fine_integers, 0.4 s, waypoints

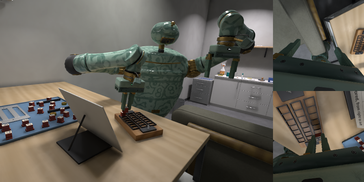R 481 -246 78, -8 -11 -99, 30 -95 8, 17. L 512 143 231, 0 0 -100, 0 -100 0, 110. Base. Camera 1079 -331 301, -95 20 -24, 19 98 6
48123,-24636,7819,30108,4646,-1508,1662,51247,14251,23110,-31414,-12,30,11000,0,0,0

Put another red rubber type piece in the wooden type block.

48047,-24743,6838,30108,4649,-1511,1265,51227,14245,23121,-31415,-12,19,11000,-1,-3,3
